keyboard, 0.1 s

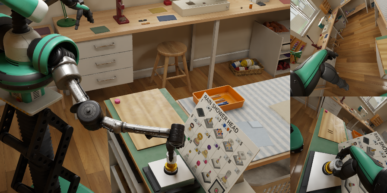R 105 1044 1135, 0 100 1, 8 -1 100, 35, tips 15 21 125, 24 70 125, 6 71 124, -10 43 56, -22 42 51. L -329 785 1881, 0 100 0, -61 0 -80, 96, tips 15 12 123, 21 -106 124, 4 -106 125, -13 -107 122, -28 -104 102. Base. Camera 1189, 0 56 83, 100 0 0

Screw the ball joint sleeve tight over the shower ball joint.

R> r2 x15
